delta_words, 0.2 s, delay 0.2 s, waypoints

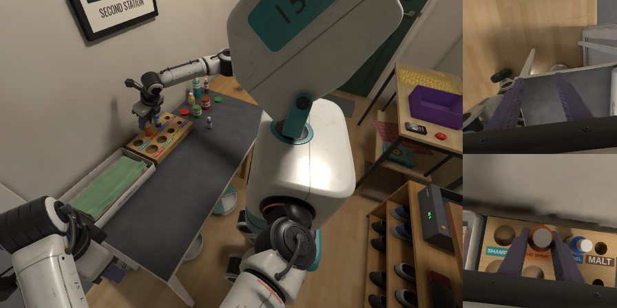R -355 632 714, -38 90 19, 45 0 89, 35. L -256 549 116, 0 100 0, -89 0 45, 52. Base. Camera 728, 4 75 66, 100 -5 0

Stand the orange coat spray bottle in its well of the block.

R down 4 tipaway 0 open 14 L right 0 B500500500
